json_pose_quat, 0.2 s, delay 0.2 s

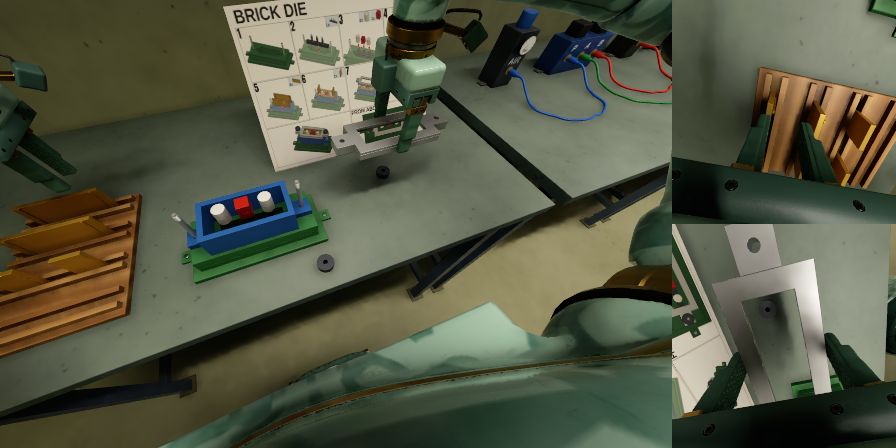R 481 -241 146, 0 0 -100, -100 0 0, 80. L 588 312 124, 0 -1 -100, -100 1 0, 30. Base. Camera 180 -25 398, 50 -18 -85, -35 -94 0
{"right": {"position": [0.481, -0.241, 0.146], "rotation": [0.001, 0.708, -0.707, -0.001], "gripper": 0.080}, "left": {"position": [0.588, 0.312, 0.124], "rotation": [0.001, 0.704, -0.710, 0.002], "gripper": 0.030}, "base": [0.000, 0.000, 0.000]}

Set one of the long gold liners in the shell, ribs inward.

{"right": {"position": [0.481, -0.240, 0.149], "rotation": [0.000, 0.707, -0.707, 0.000], "gripper": 0.070}, "left": {"position": [0.608, 0.357, 0.117], "rotation": [0.002, 0.707, -0.707, 0.002]}}
